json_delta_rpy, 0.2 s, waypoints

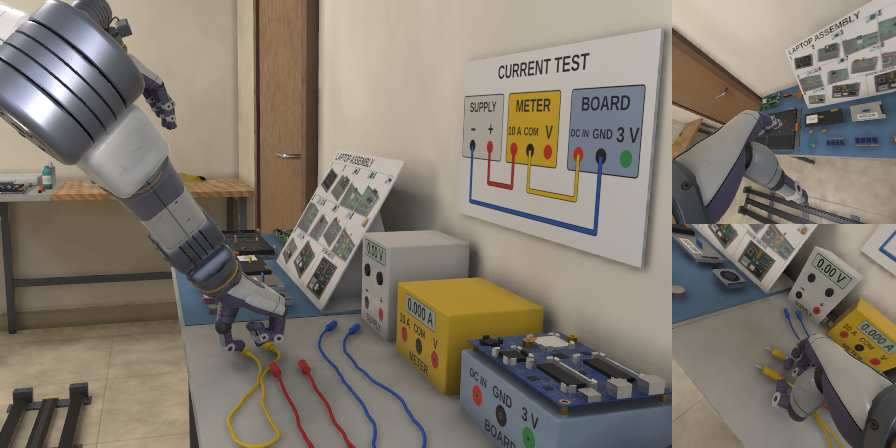R 414 -360 811, 7 16 -98, 99 -16 5, 7, tips 18 31 107, 18 63 108, 6 44 74, -10 40 66, -22 39 60. L 544 136 1127, 0 0 -100, -100 0 0, 96, tips 15 12 123, 21 -106 124, 4 -106 125, -13 -107 122, -28 -104 102. Base. Camera -143 -1071 1138, 71 69 -16, 70 -71 1

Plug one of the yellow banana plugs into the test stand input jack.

{"right": {"position": {"x": 1.3, "y": -0.5, "z": -8.1}, "rotation": {"roll": -1.8, "pitch": 0.4, "yaw": 0.0}, "thumb": {"thumb_x": -0.1, "thumb_y": -0.1, "thumb_z": 0.1}, "index": {"index_x": 0.1, "index_y": 0.1, "index_z": 0.5}, "middle": {"middle_x": 0.0, "middle_y": 0.0, "middle_z": 0.8}, "ring": {"ring_x": 0.0, "ring_y": 0.0, "ring_z": 0.5}, "little": {"little_x": 0.3, "little_y": 0.0, "little_z": 0.2}}, "left": {"position": {"x": -0.1, "y": -0.1, "z": 0.1}}, "base": {"forward": 0.0, "left": -0.1, "turn_left": 0.0}}
